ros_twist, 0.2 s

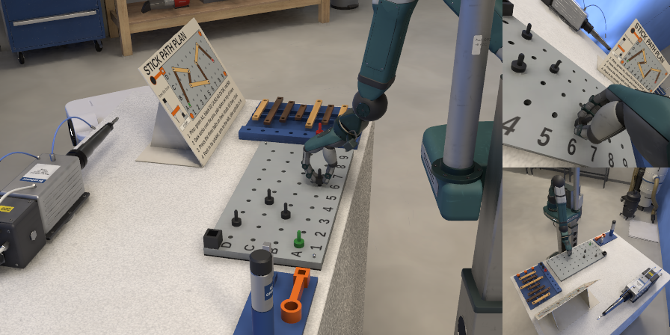R 271 402 943, 1 -2 -100, 47 88 -1, 13, tips 15 32 124, 24 60 125, 7 61 125. Base. Camera -1160 471 1774, 87 6 -49, 5 -100 -4

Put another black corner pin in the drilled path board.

twist: {linear: {x: 0.000, y: -0.001, z: -0.035}, angular: {x: 0.00, y: 0.00, z: 0.00}}
gripper: {position: 0.000}
thumb: {thumb_x: -0.003, thumb_y: -0.015, thumb_z: 0.008}
index: {index_x: 0.002, index_y: 0.007, index_z: 0.005}
middle: {middle_x: 0.000, middle_y: 0.007, middle_z: 0.003}
cmd_vel: {linear: {x: 0.000, y: 0.000}, angular: {z: 0.00}}
